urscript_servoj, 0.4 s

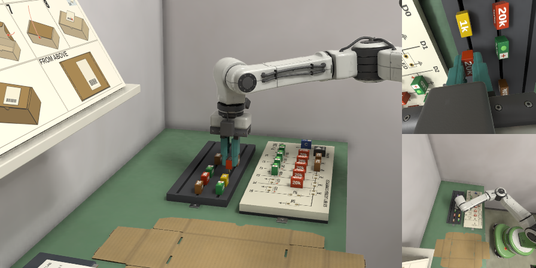R joints 59 86 -95 92 86 -85 -55, 881 -205 44, 0 -1 -100, 100 -3 0, 15. Torso joints 363. Base. Camera 615 1076 530, 25 -92 -30, -97 -26 0
servoj([1.0341, 1.5050, -1.6629, 1.6115, 1.4960, -1.4839, -0.9593])
rq_move(215)
set_torso([0.363])
set_base([0.000, 0.000, 0.0000])

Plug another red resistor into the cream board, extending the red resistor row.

servoj([1.1729, 1.5315, -1.6308, 1.9188, 1.5136, -1.5240, -0.2514])
rq_move(255)
set_torso([0.362])
set_base([0.000, 0.000, 0.0001])
